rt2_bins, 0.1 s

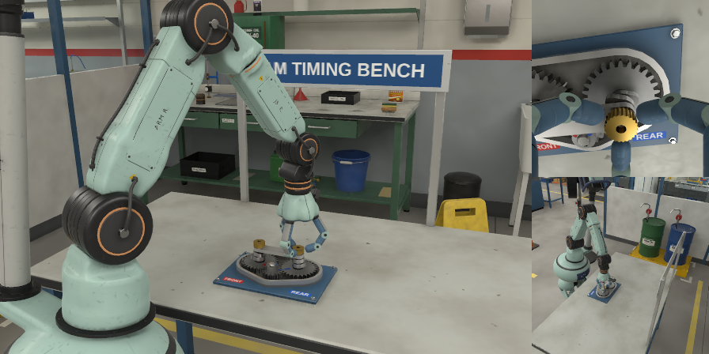R 399 -107 67, 0 0 -100, -42 -91 0, 32, tips 0 -24 132, 21 11 132, -21 13 132. Base. Camera -507 -695 581, 77 57 -29, 59 -80 -2

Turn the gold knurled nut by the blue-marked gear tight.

0 128 128 128 128 128 170 197 128 128 128 128 128 128 128 128 128 128 128 128
